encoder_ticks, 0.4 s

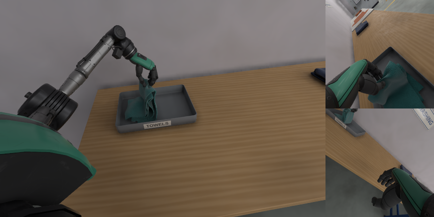R joints 45 102 -45 116 118 -40 -35, 444 -347 194, 13 6 -99, 75 65 13, 46, tips 15 16 124, 21 77 125, 4 77 125, -12 77 121, -27 79 110. L joints 54 58 -21 65 84 -89 -57, 537 466 164, -5 6 -100, -63 77 8, 9, tips 17 -37 124, 21 -61 125, 4 -61 125, -13 -56 122, -27 -56 109. Torso joints 260. Base. Head 36 36. Camera 118 52 522, 59 47 -65, 58 -81 -6
2557,3203,1538,3371,3389,1590,1645,46,15,16,124,21,77,125,4,77,125,-12,77,121,-27,79,110,2661,2704,1803,2793,3009,1031,1398,9,17,-37,124,21,-61,125,4,-61,125,-13,-56,122,-27,-56,109,260,0,0,2048,2456,2457

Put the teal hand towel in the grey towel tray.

2558,3203,1538,3372,3389,1590,1645,47,15,16,124,21,76,125,4,77,125,-12,77,121,-27,79,110,2674,2662,1766,2793,2959,1053,1431,0,18,-57,115,20,-49,122,4,-54,123,-12,-55,122,-27,-57,109,260,0,0,2048,2455,2457
